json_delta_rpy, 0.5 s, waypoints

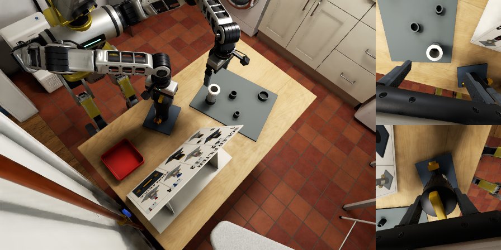R 448 94 1013, 0 0 -100, -88 -48 0, 65. L 510 314 1077, 0 1 -100, 17 -99 -1, 110. Base. Camera 855 -196 1819, -29 34 -90, 63 77 9

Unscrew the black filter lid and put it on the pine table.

{"right": {"position": {"x": 1.0, "y": 0.3, "z": 1.0}, "rotation": {"roll": 0.0, "pitch": 0.0, "yaw": 48.6}, "grip": 0.43}, "left": {"position": {"x": 0.3, "y": 0.2, "z": -0.3}}}
